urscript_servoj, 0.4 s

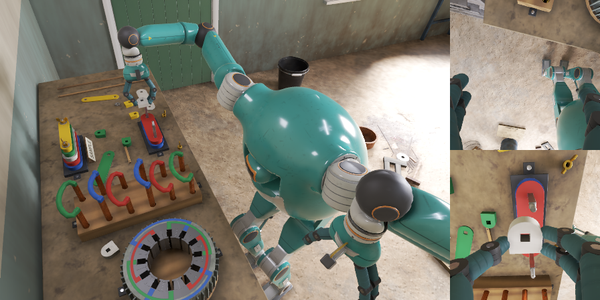R joints 131 134 -93 111 -69 98 16, 318 -512 159, 2 14 -99, -99 16 0, 34, tips 0 -26 145, 12 26 146, -12 25 147. L joints 128 121 -56 130 -47 113 -41, 269 357 271, 0 0 -100, 0 -100 0, 126, tips 0 75 145, 12 -74 147, -12 -74 147. Torso joints 371. Base. Camera 611 446 846, -42 -58 -70, -83 56 3
servoj([2.2784, 2.3333, -1.6231, 1.9415, -1.2002, 1.7066, 0.2749]) # right
rq_move(186) # right
set_thumb([0.000, -0.026, 0.145]) # right
set_index([0.012, 0.026, 0.146]) # right
set_middle([-0.012, 0.025, 0.147]) # right
servoj([2.2255, 2.1094, -0.9731, 2.2721, -0.8232, 1.9803, -0.7109]) # left
rq_move(0) # left
set_thumb([0.000, 0.075, 0.145]) # left
set_index([0.012, -0.074, 0.147]) # left
set_middle([-0.012, -0.074, 0.147]) # left
set_torso([0.371])
set_base([0.000, 0.000, 0.0000])

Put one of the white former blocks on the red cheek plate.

servoj([2.2915, 2.3816, -1.6580, 1.9139, -1.2281, 1.7164, 0.1883]) # right
rq_move(216) # right
set_thumb([0.000, -0.010, 0.140]) # right
set_index([0.012, 0.014, 0.143]) # right
set_middle([-0.012, 0.011, 0.143]) # right
servoj([2.2261, 2.1092, -0.9722, 2.2710, -0.8227, 1.9816, -0.7109]) # left
set_base([0.000, 0.000, -0.0001])
